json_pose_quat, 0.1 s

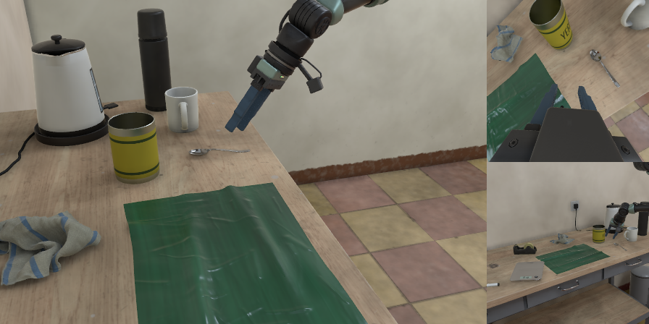R 432 1 115, 55 10 -83, -33 -89 -32, 41. Camera 348 889 490, 7 -89 -46, -100 -8 -1
{"arm": {"position": [0.432, 0.001, 0.115], "rotation": [0.114, -0.934, 0.209, -0.268], "gripper": 0.041}}

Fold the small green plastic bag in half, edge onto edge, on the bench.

{"arm": {"position": [0.431, 0.018, 0.107], "rotation": [0.125, -0.939, 0.136, -0.292], "gripper": 0.037}}
